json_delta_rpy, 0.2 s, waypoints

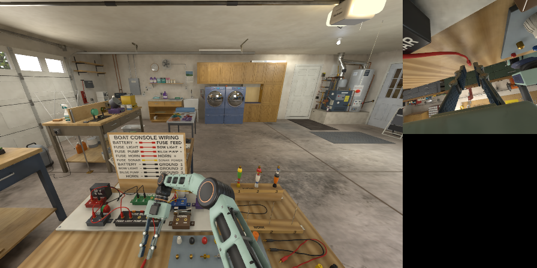R 393 360 38, -77 15 -61, -20 -98 0, 24. Base. Camera 13 136 681, 94 1 -34, 1 -100 0

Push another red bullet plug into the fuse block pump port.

{"arm": {"position": {"x": -10.7, "y": 2.3, "z": -11.6}, "rotation": {"roll": 0.0, "pitch": -0.6, "yaw": -1.4}}, "base": {"forward": 0.0, "left": -0.3, "turn_left": 0.0}}
